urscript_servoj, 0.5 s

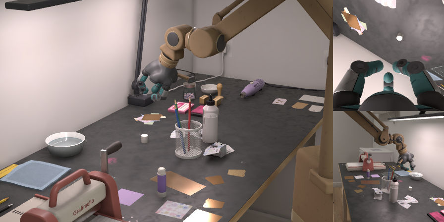R joints -38 46 127 1 60 -102, 609 457 935, 39 32 -86, -75 66 -9, 23, tips 0 -23 116, 18 11 115, -18 11 115. Torso joints 77. Camera -1038 844 1462, 91 -24 -33, -26 -97 -1
servoj([-0.6629, 0.7987, 2.2205, 0.0185, 1.0449, -1.7847])
rq_move(211)
set_thumb([0.000, -0.023, 0.116])
set_index([0.018, 0.011, 0.115])
set_middle([-0.018, 0.011, 0.115])
set_torso([0.077])

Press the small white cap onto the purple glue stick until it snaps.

servoj([-0.6922, 1.0451, 2.2244, 0.0018, 1.2951, -1.7523])
rq_move(183)
set_thumb([0.000, -0.029, 0.119])
set_index([0.025, 0.015, 0.119])
set_middle([-0.025, 0.015, 0.119])
